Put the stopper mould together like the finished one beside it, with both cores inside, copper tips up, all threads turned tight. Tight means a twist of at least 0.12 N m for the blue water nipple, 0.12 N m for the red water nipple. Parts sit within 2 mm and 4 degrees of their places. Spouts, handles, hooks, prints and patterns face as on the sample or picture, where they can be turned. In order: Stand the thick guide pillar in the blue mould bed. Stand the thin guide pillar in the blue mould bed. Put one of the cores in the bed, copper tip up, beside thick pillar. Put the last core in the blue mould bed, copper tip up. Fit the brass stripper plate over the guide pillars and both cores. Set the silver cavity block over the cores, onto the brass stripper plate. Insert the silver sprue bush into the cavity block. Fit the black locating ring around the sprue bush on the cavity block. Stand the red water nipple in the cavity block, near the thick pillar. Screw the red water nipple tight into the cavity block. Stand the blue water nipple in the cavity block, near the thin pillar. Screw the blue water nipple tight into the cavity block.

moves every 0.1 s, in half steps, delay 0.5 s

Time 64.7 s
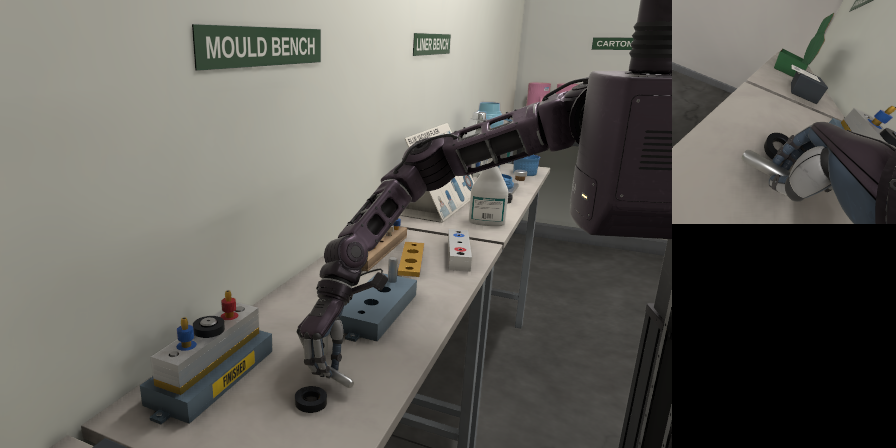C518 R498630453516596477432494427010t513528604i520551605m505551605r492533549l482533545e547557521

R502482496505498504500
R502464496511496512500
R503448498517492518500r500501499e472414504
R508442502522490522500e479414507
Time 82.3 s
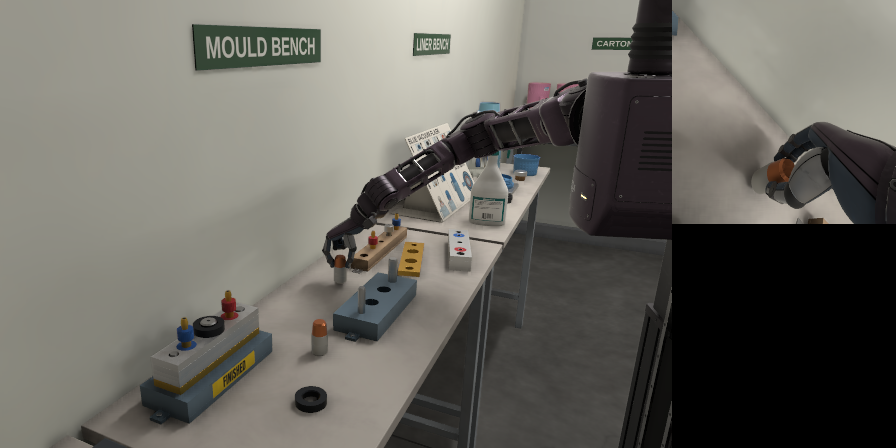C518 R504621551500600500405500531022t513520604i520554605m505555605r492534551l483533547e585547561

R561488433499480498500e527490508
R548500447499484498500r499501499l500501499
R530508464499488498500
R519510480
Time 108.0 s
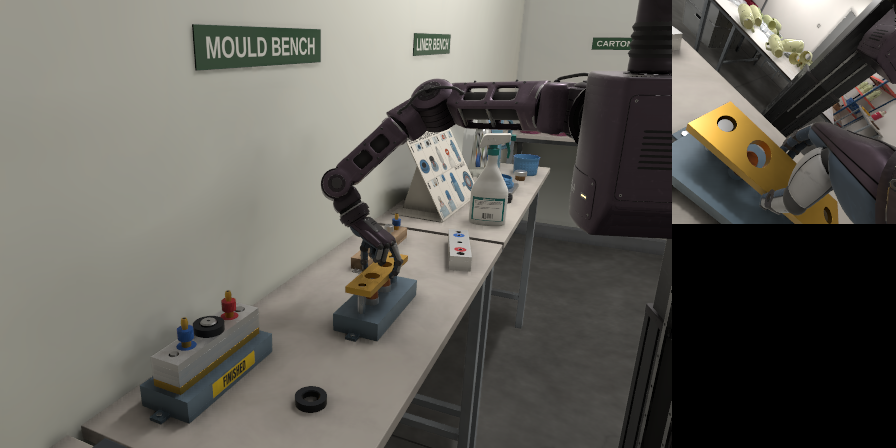C518 R523614520500600497590499456048t513508605i520569605m505569605r491536547l482535543e552530540

R502510496
R502516496
R502518496
R503518498
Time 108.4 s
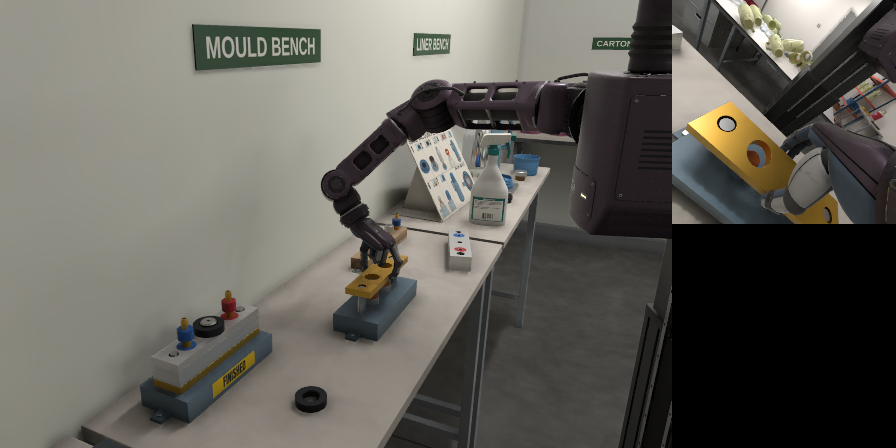C518 R523614520500600497590499456048t513508605i520569605m505569605r491536547l482535543e552530539

R503518498e505522502
R503518498
R502518499
R502516499
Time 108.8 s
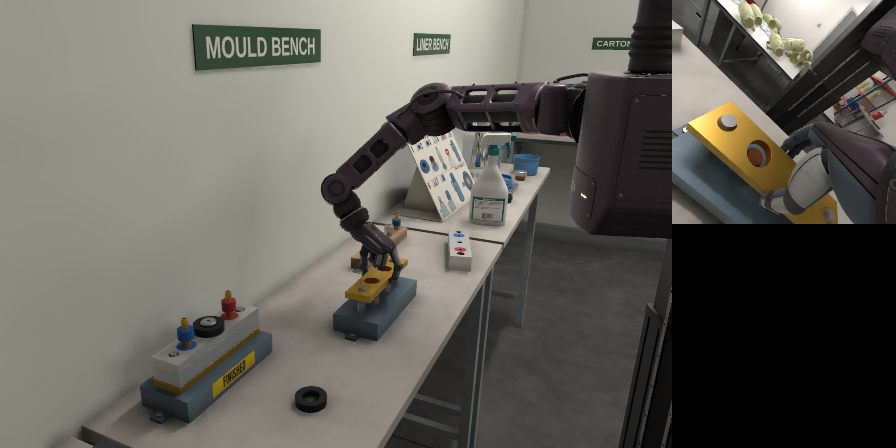C518 R523617520500600497590499456048t513508605i520569605m505569605r491536547l482535543e551532539

R502514496t502542486i499478496
hold
hold
hold
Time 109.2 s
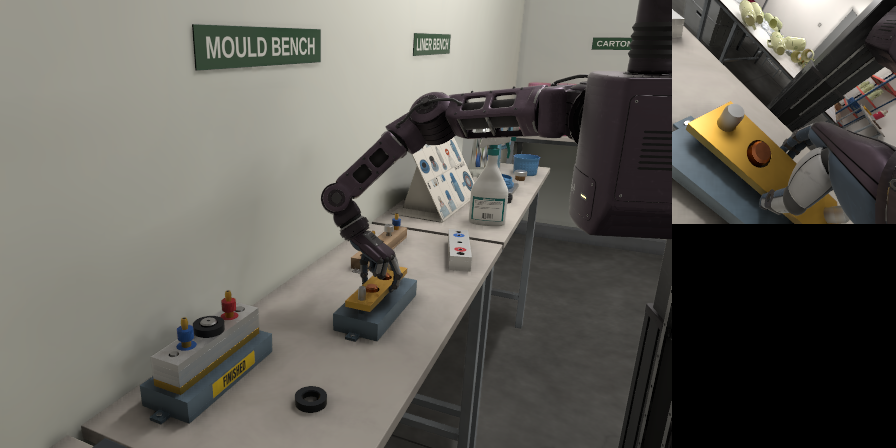C518 R523622520500600497590499456048t513508605i520569605m505569605r491536547l482535543e552537538

hold
hold
R502500499t500523497i499488499m499488498
R502498499t501500500i500499500m500499500
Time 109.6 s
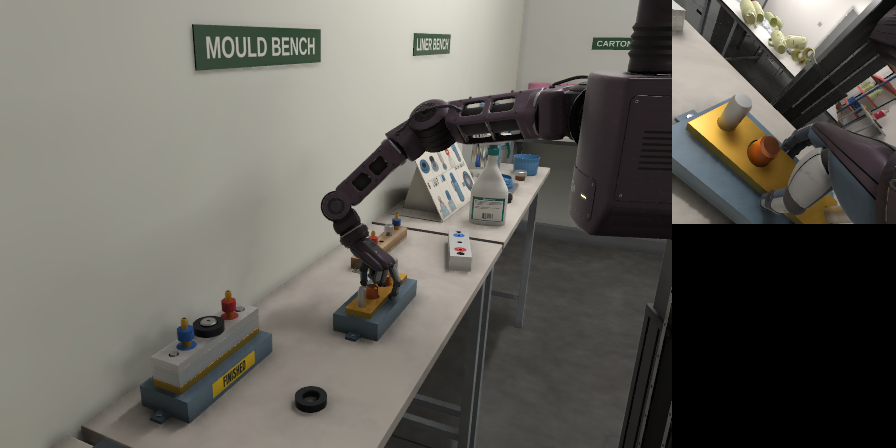C518 R523625520499600497590499456048t513508605i520569605m505569605r491536547l482535543e551540537

Rt500498500i500502500m500502500
R502496499500500500500t500496500i500504500m500504500
R502492499t500490499i500510500m500510500r500500501l500500501
R502486499t500488499i500513500m500513500r500500503l501497503
R503476498500502500500t500494500i500506500m500506500r500499504l500499503
R504464500500504500500t500499500r500498506l501498505
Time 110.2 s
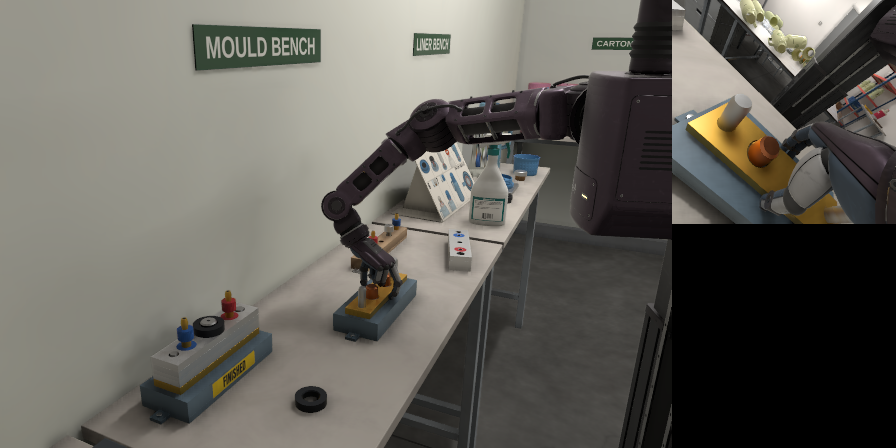C518 R523625520499600497590499456052t513506605i520570606m505570606r491536547l482535543e551540537

R507450505500514500500t500504501e518460527
R511442512500524500500t500503500l501499503e524454535
R515446519500534500500i500499500r500500502
R518456520500538500500l500500501
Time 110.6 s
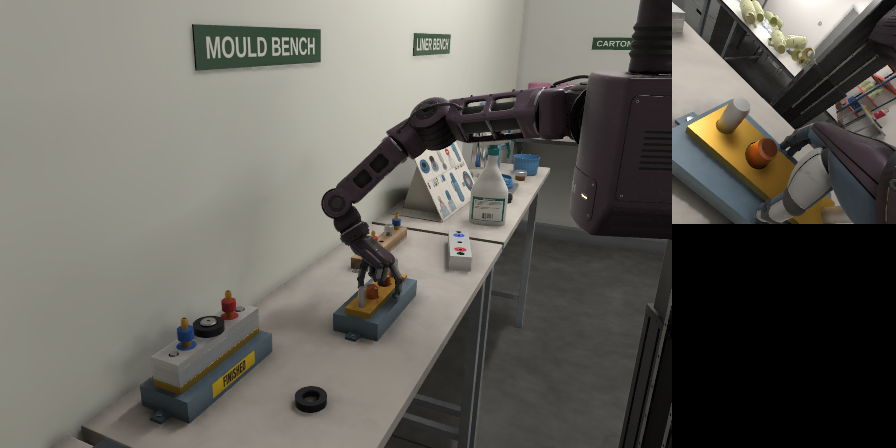C518 R523624520499600497590499456072t513496604i520581606m505581606r491536549l482534544e552539538

R519470521500540500500l500500501
R519478521499542498500
R519484521500542500500e553500541
R520488523500542500500e554506538
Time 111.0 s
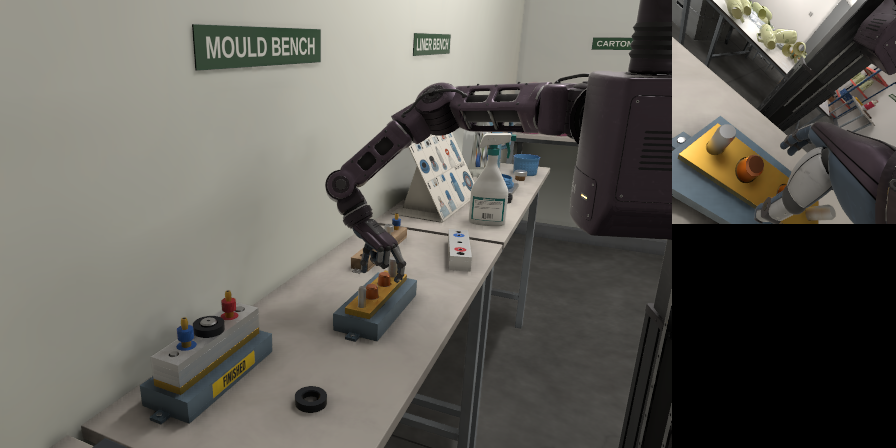C518 R525614522499600497584499446068t513499605i520580606m505580606r491534554l482533549e555532542

R520490523500540500500e560506537
R520492523500540500500e555508533
R522496522502540499500
R520498523502542499500
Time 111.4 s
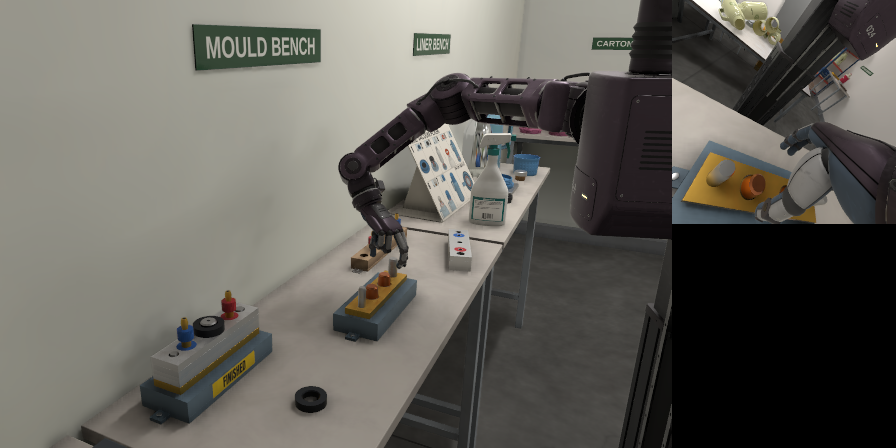C518 R528608526498600497566499425068t513499604i520579606m505580606r491534555l482533550e563528551

R521500525500542500500e558510525
R521502525500542500500
R522502527500540500500
R522502527500540500500
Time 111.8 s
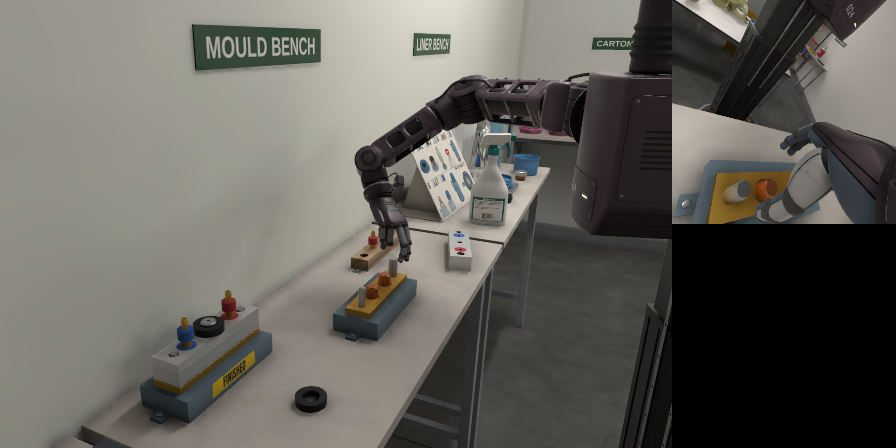C518 R532607531497600498542499409068t513499604i520579606m505580606r491534555l482533550e575529558

R522504527500540500500
R522504527500542500500
R522504527500542500500
R522504527500542500500
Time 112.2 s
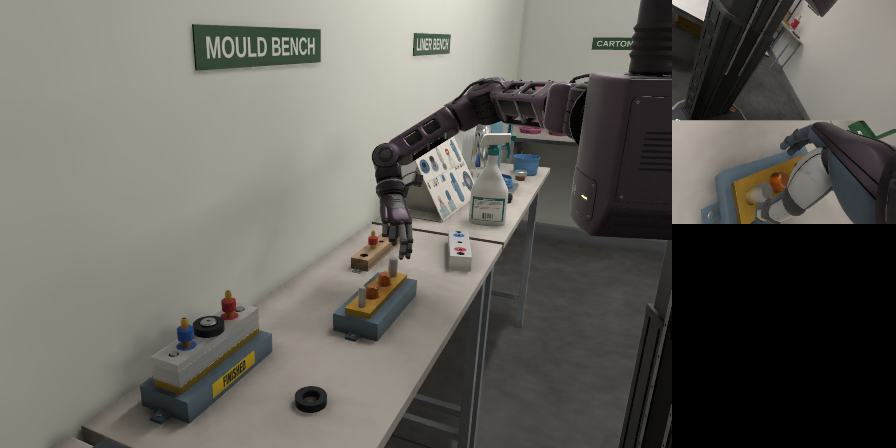C518 R536607537497600499515500401068t513499604i520579606m505580606r491534555l482533550e586530563

R525504527500540500500
R526504529500540500500
R524504530500542500500
R525504532500542500500
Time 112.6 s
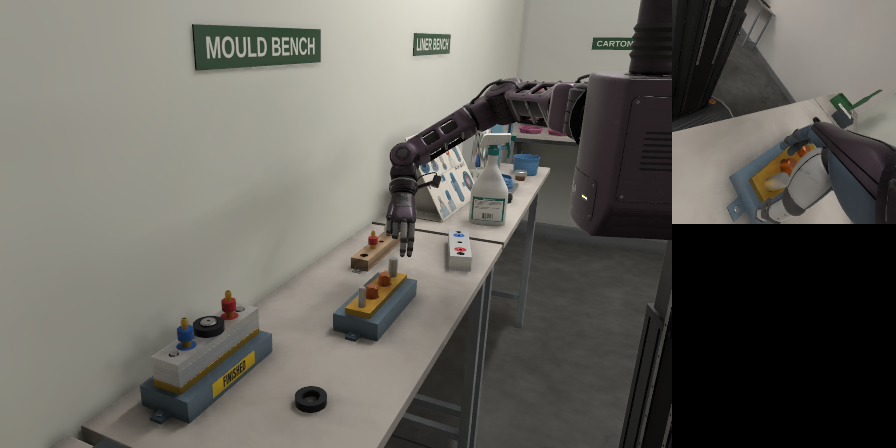C518 R541608543497600500483499401068t513499604i520579606m505580606r491534555l482533550e599531567

R525506532500540500500
R525506532501540497500
R526506534501542497500
R526504534500542500500
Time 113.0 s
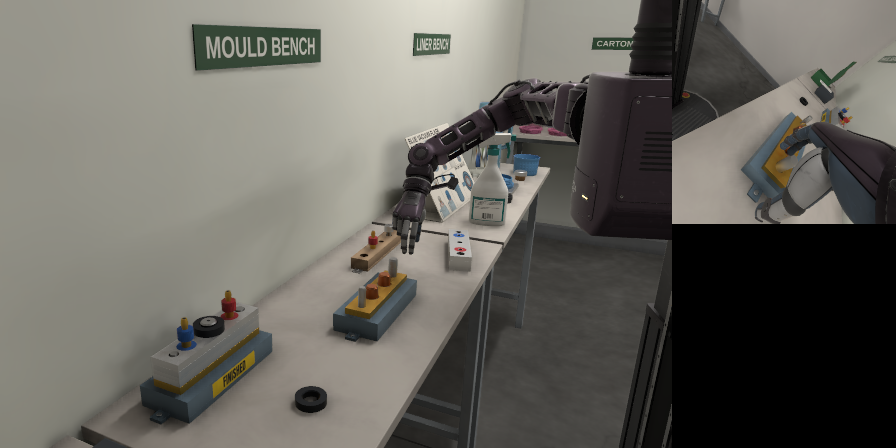C518 R545609548497600500459499409068t513499604i520579606m505580606r491534555l482533550e608531568

R528506537500542500500
R530506536500540500500
R531506538500540500500
R532506540500540500500
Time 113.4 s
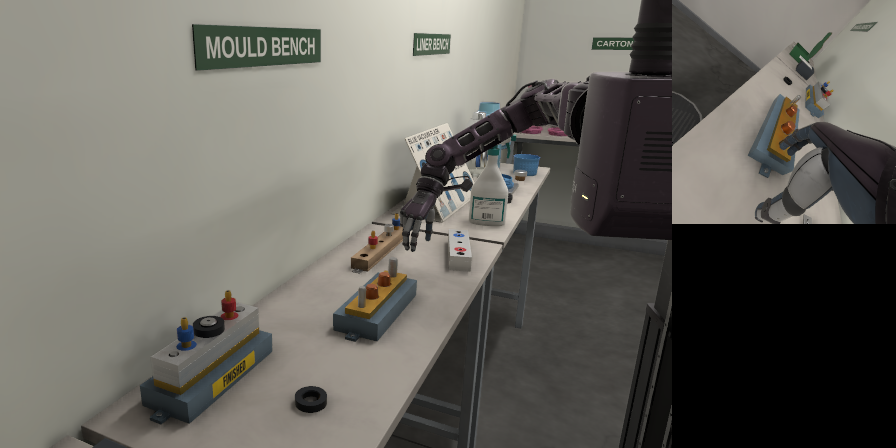C518 R550610555499600501435500424068t513499604i520579606m505580606r491534555l482533550e618531568

R534508543500540500500
R534508548502542499500
R538508550502542499500
R538508552500540500500
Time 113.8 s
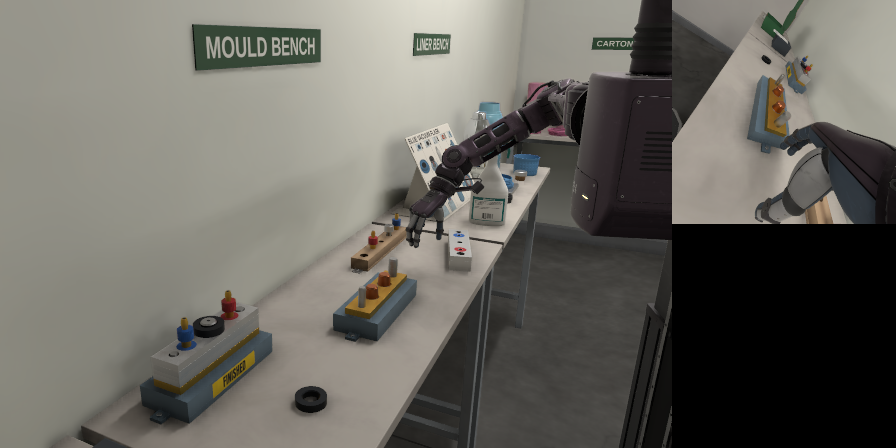C518 R555611563499600501416499445068t513499604i520579606m505580606r491534555l482533550e627531566

R544510558500540500500
R548510565499540498500
R556514574499540498500
R559516579500536500500
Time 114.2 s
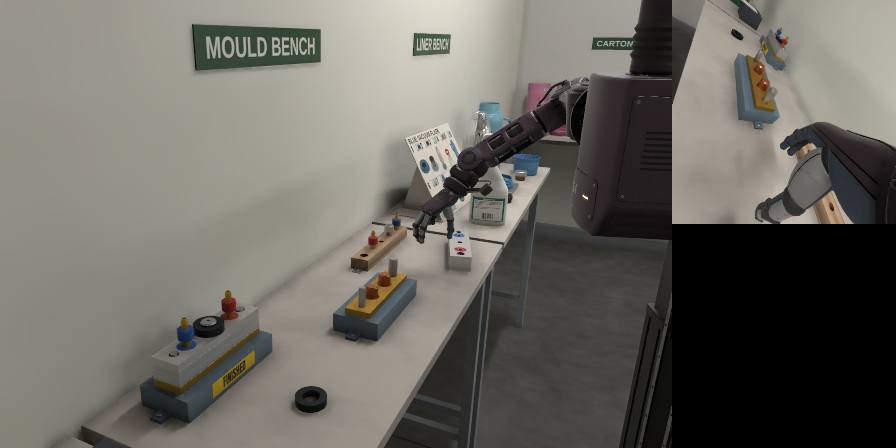C518 R562613572499600501404500471068t513499604i520579606m505580606r491534555l482533550e634530565

R558520578500528500500
R550522568500520500500
R535524549
R521522529
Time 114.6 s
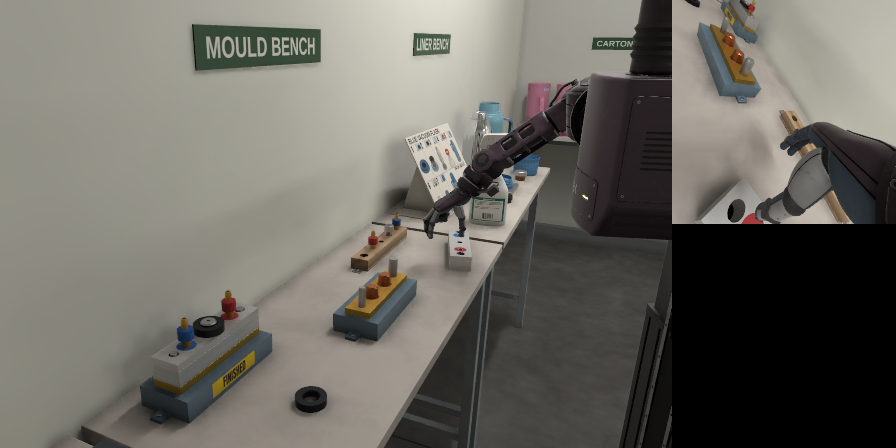C518 R573616587500600500400500502068t513499604i520579606m505580606r491534555l482533550e640530563

R509514511
hold
hold
hold
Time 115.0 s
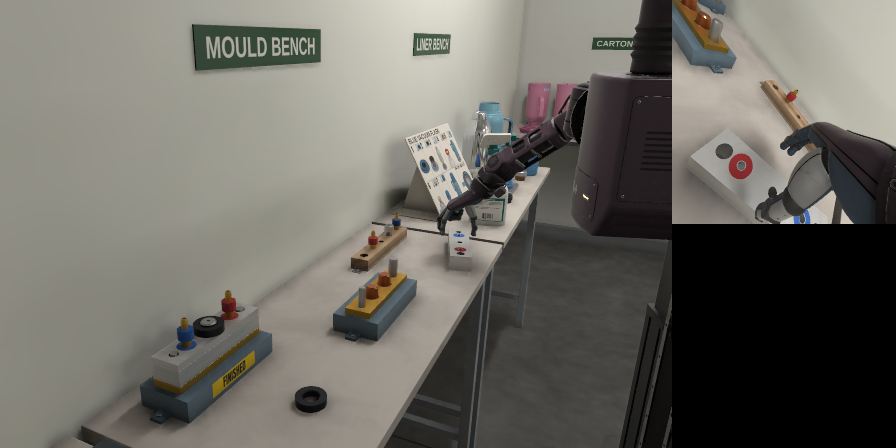C518 R583620600500600500401500517068t513499604i520579606m505580606r491534555l482533550e643536561

hold
hold
hold
R496498498
hold
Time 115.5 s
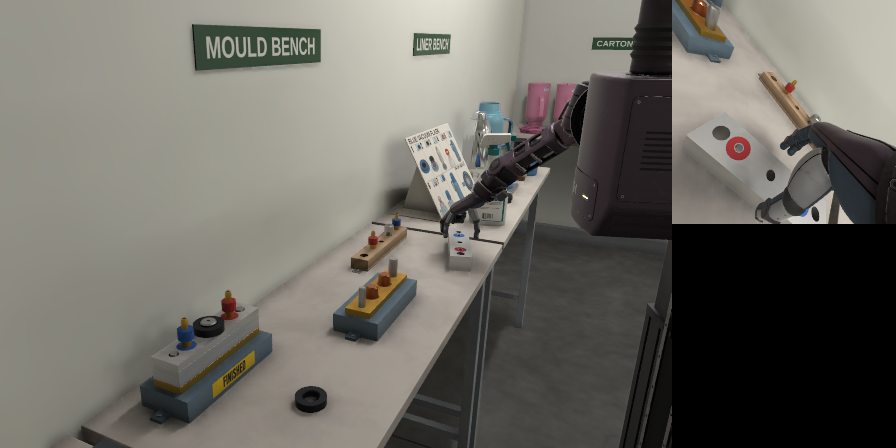C518 R584622602500600500401500516068t513499604i520579606m505580606r491534555l482533550e642538561

R496500498500502500500
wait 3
Re506510494
Re515528487
Re520542482
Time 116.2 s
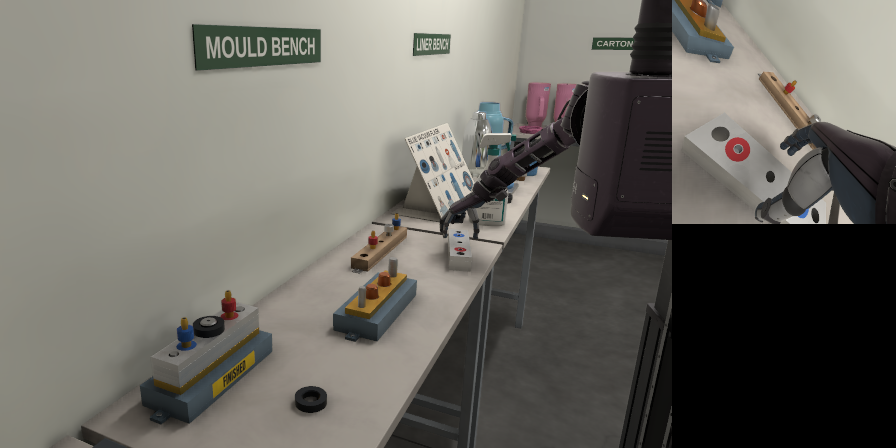C518 R584622602500600500401500517068t513499604i520579606m505580606r491534555l482533550e642538561

Re519552480
Re518558476
Re515564471
Re509570467
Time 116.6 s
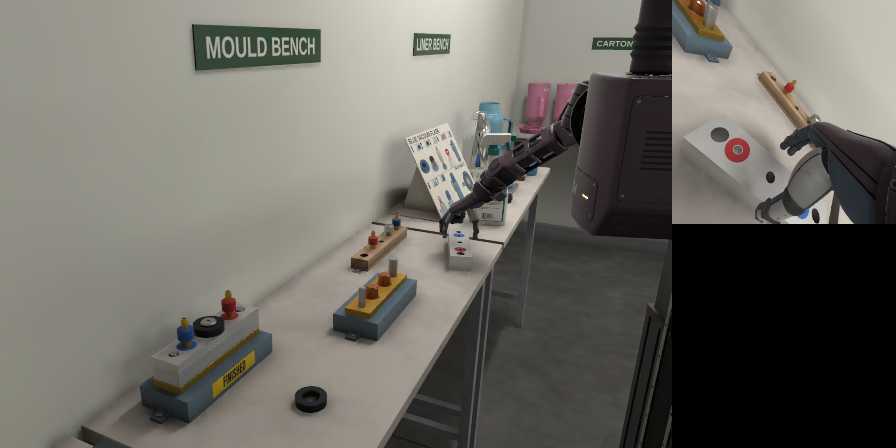C518 R584622602500600500401500517068t513499604i520579606m505580606r491534555l482533550e642538561

Re500572468
Re490576466
R499500498t500501500i500501499e481576467
R499514498t500507501i499498500m500497500e475564473
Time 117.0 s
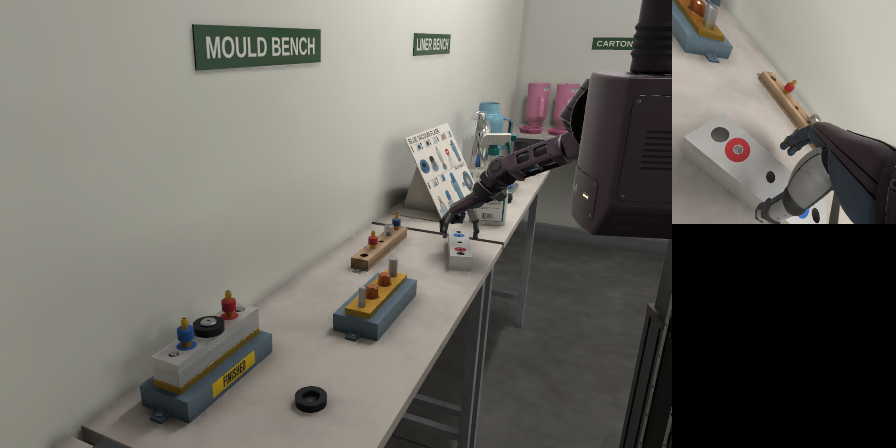C518 R584622602500600500401500517068t513499604i520579606m505580606r491534555l482533550e646547557

R499528498t500501500i500499500m500499500e475544484
R500536500e478524494
R499534498e482516496
R497522499
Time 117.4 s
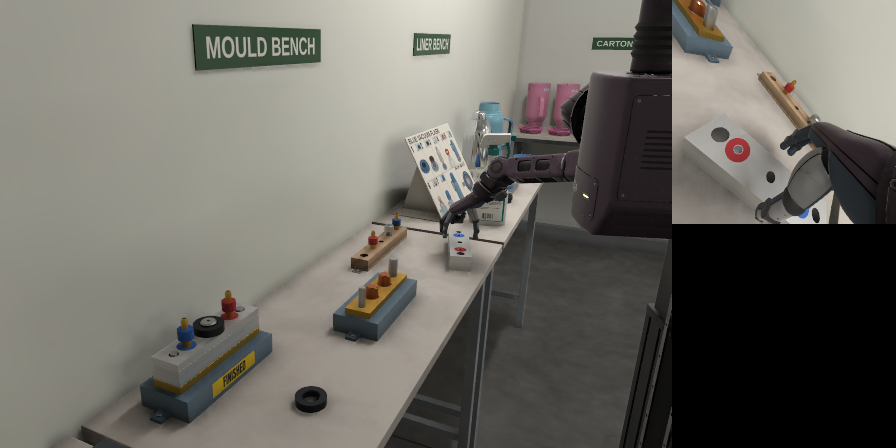C518 R584622602499600500401499517067t513499604i520579606m505580606r491534555l482533550e646565549

hold
R499500498
hold
hold
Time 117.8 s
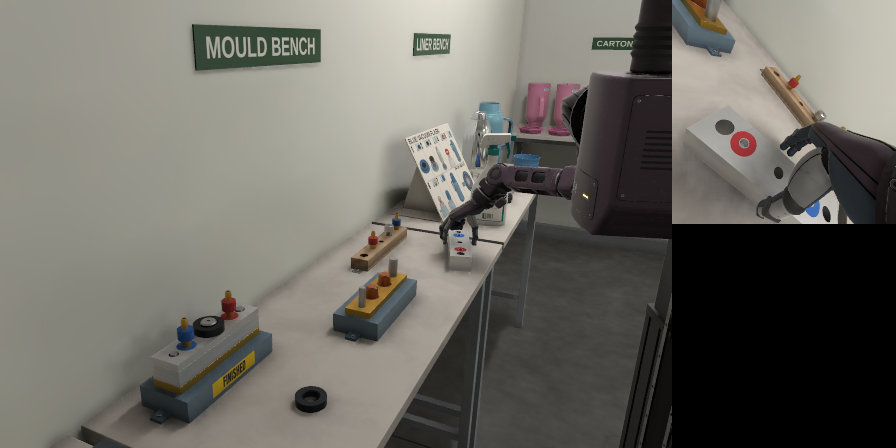C518 R584628603500600500401500517064t513501605i520578606m505578606r491534555l482533550e643571546

Rt500505500i500496500m500495500
hold
Rt500505500i500496500
Rt500505500i500496500m500495500
Rt500505500i500496500m500495500
Rt500505500i500496500m500495500
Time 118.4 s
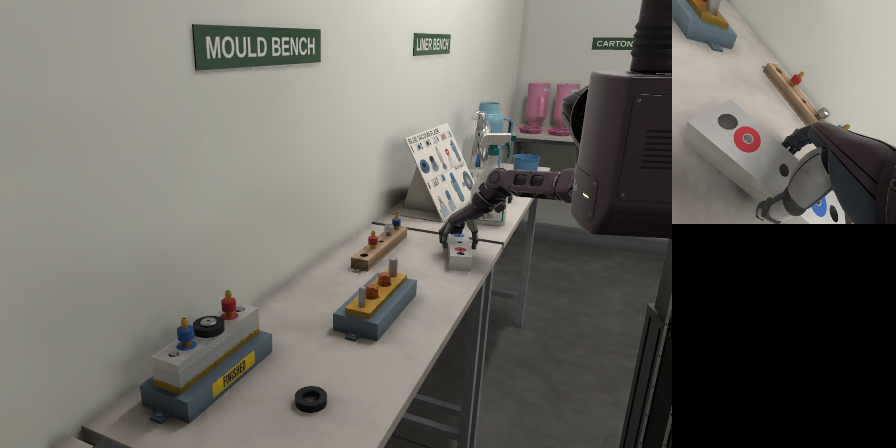C518 R584630603500600500401500517065t512500604i520578606m505579606r491534555l482533550e642572546

Rt500499500i500496500m500499500
Rt500507500i499498500m500496499
Rt501525496i499489499m500488497r500500498l500501499
Rt503541489i498482497m500481494l501500498
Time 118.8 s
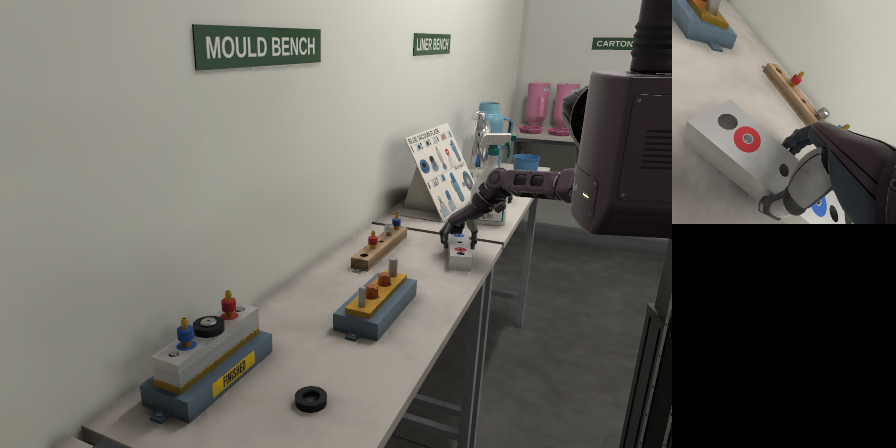C518 R584630603500600500401500517055t513506604i520573606m505573606r491534555l482533550e642572546

Rt504545485i498478496m499478493r500500498e501492506
Rt504545484i498476495m499476493r500500498l501500498e509476516
Rr500500498l501500498e511462524
Rr500500498e510456526
R493492492t505545483r500500498l500500498
R488482484
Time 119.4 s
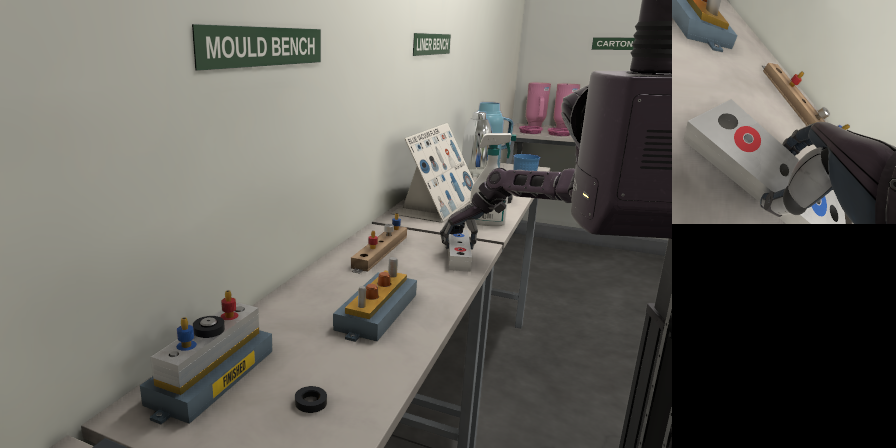C518 R584630602500600500401500517048t512509604i520570605m505570605r491534553l482533548e642572546

R473472465500496500500r500500498l500500498
R460462445500490500500
R446452425500480500500t504545483r500501498l500501498e511484503
R438450415500472500500
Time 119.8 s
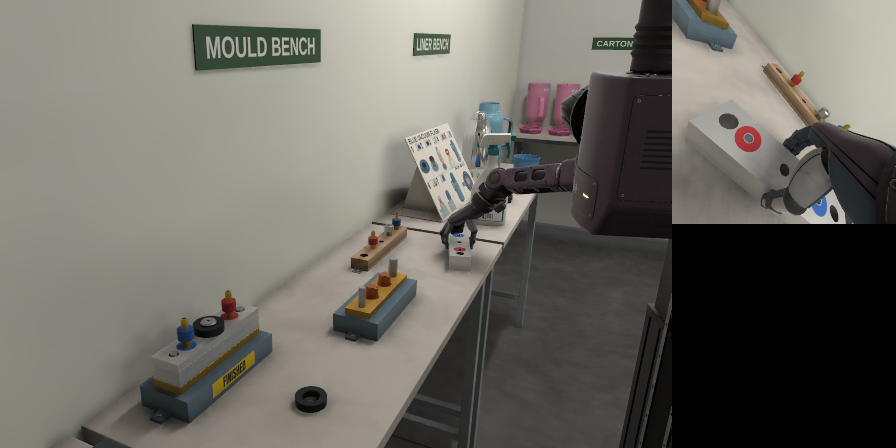C518 R584630603500600500401500517048t512509605i519570605m505570605r491534552l483533546e644566549

R439454417500464500500
R442460422500460500500r500501498l500501499
R450464432501460502500
R456468438498460501500
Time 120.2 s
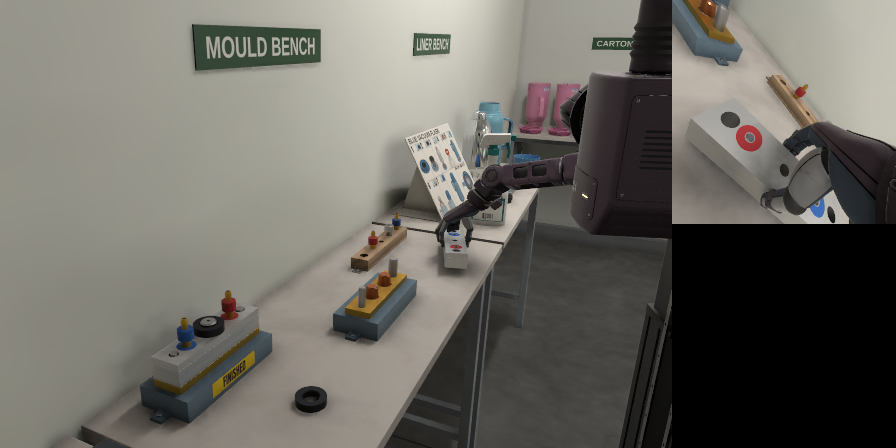C518 R577624593500600500401500511048t513509605i519570605m505570605r492534549l482533544e648561550

R460470445498460501500e468468529
R463472452500460500500e458424547
R466474452501460502500e449402552
R466478452500460500500e443420541
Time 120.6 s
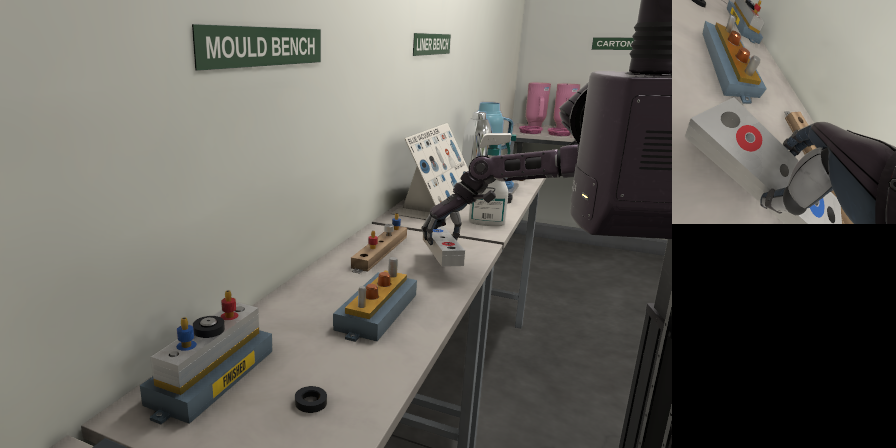C518 R565617578500600501401501485048t513509605i519570605m505570605r492535547l482534543e645558553

R466476452500460500500e439446530
R468474456500460500500e446456522
R472476458500460500500e444458518
R473476460500460500500e440464516
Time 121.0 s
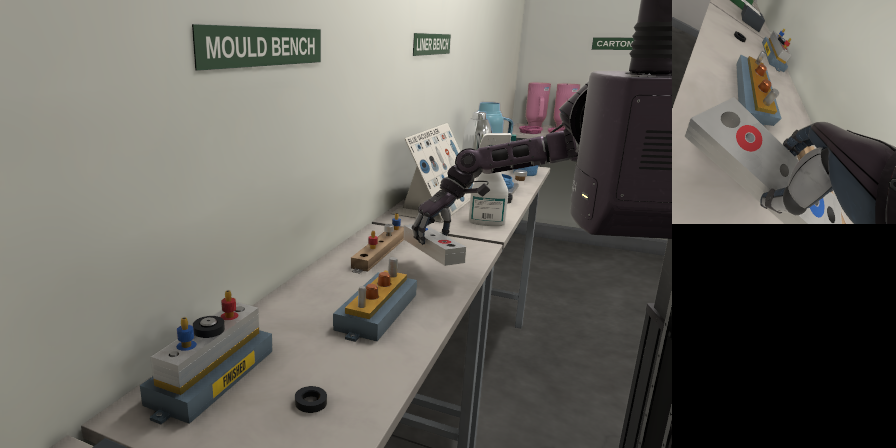C518 R559613569500600500407500462048t513509605i519570605m505570605r492536547l482535542e640551559

R473478460500460500500
R473478460500458500500
R475478464500458500500
R476478465500458500500
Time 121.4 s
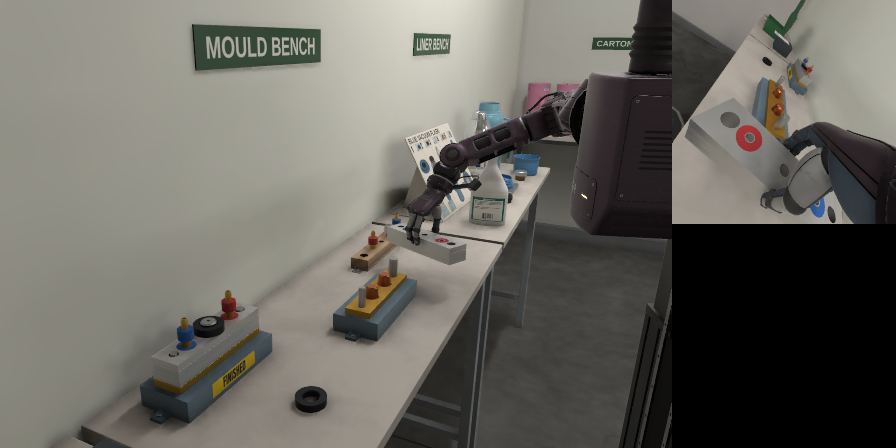C518 R553609560500600500421500438048t513509605i519570605m505570605r492536547l482535542e629537565

R476480465498460501500
R478480464498460501500
R478480464500460500500
R478480464500460500500
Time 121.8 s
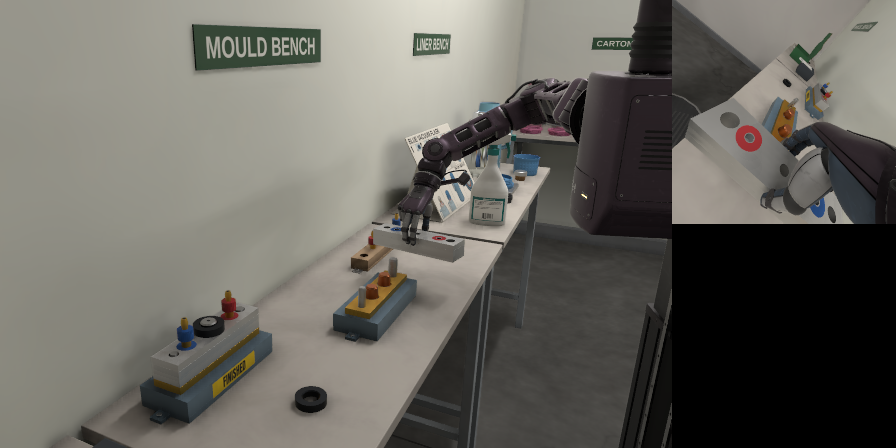C518 R547606553500600500442501419048t513509605i519570605m505570605r492536547l482535542e617530568

R479482466500460500500t503545483r500501500
R480482468500460500500
R481482470500458500500
R480480468501458502500
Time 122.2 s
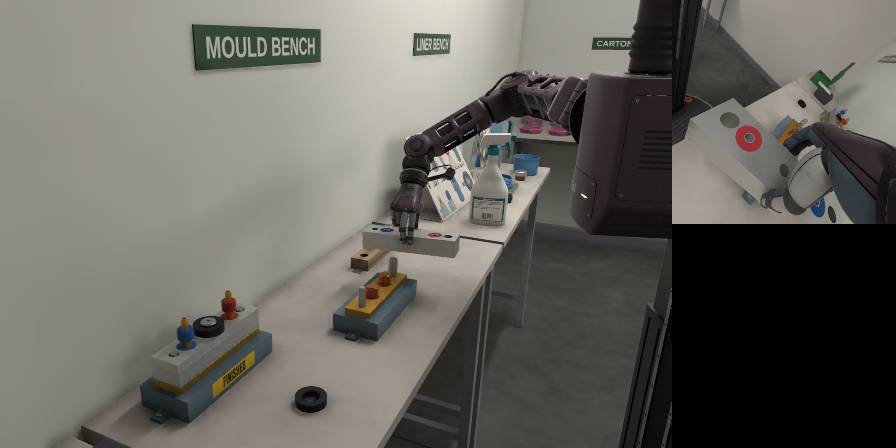C518 R542603546500600500467500406048t513509605i519570605m505570605r492536547l482535542e605526568

R482480469501460502500
R482482469500460500500
R482484469500460500500e467532491
R481484470500458500500
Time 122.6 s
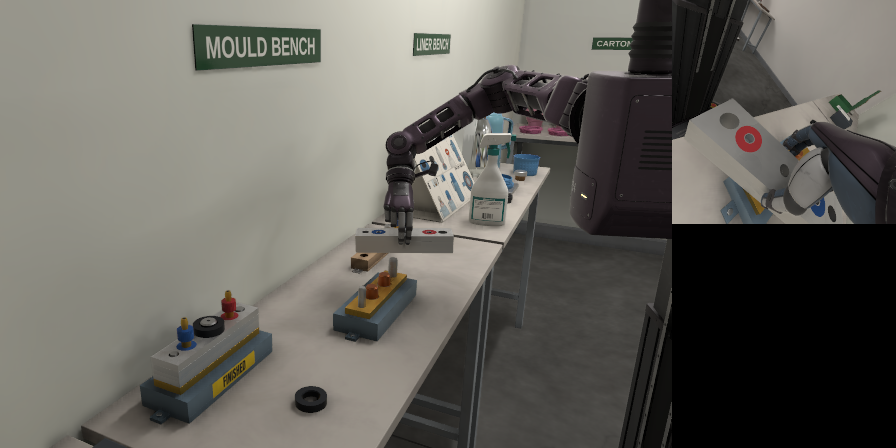C518 R537600540500600500498500400048t512509605i519570605m505570605r492536547l482535542e591523565

R483486475501460502500
R482484471501460502500
R483486470500460500500
R483488470500458500500
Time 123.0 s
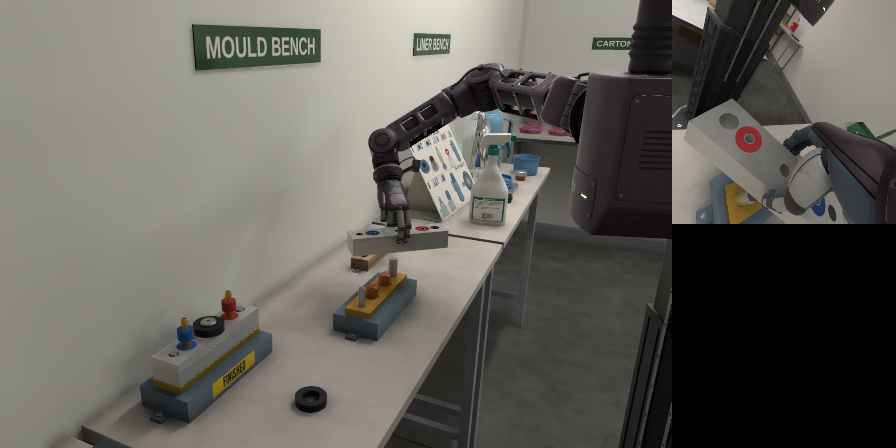C518 R533598534500600500526499404048t511509605i519570605m505570605r492536547l482535542e582524562

R484490472500458500500
R484492472501460502500e439458457
R482494473501460502500e440456451
R484500472501460502500e440464447
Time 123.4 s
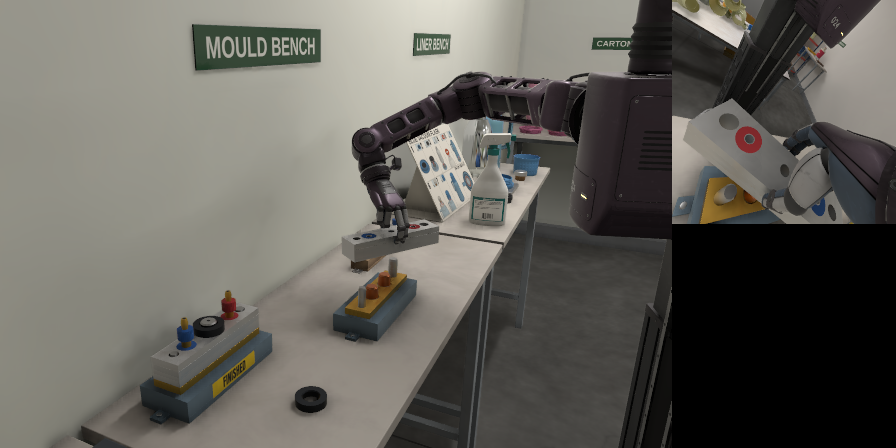C518 R530597530500600500549500413048t511509605i519570605m505570605r492536547l482535542e576527559

R486506476500462500500e448478449
R488512479500464500500e453494453
R491518484500472500500e468510468
R495524487500482500500e481514479
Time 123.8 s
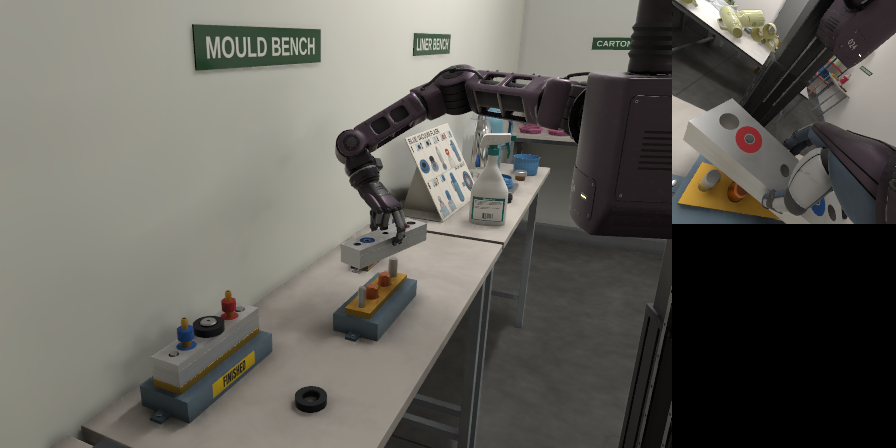C518 R526596525500600500571500430048t511509605i519570605m505570606r492536547l482535542e566523553

R500518491501492502500
hold
hold
hold
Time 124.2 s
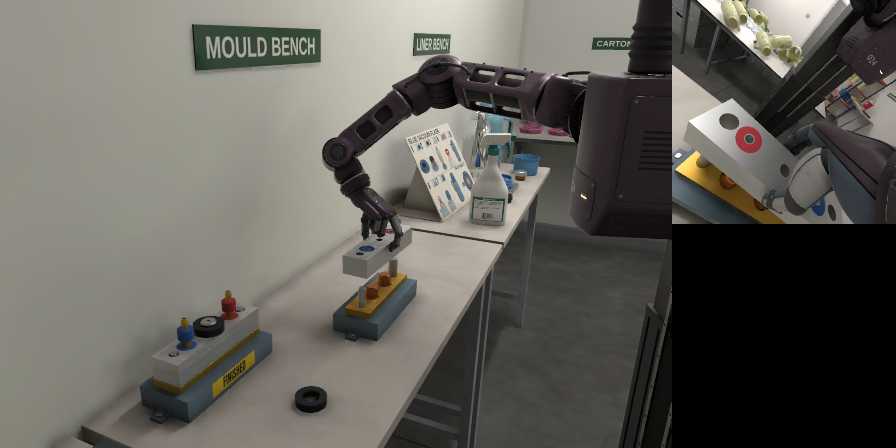C518 R523600520500600500588500452048t511509605i519570605m505570606r492536547l482535542e554519541

hold
hold
hold
Rt506545483
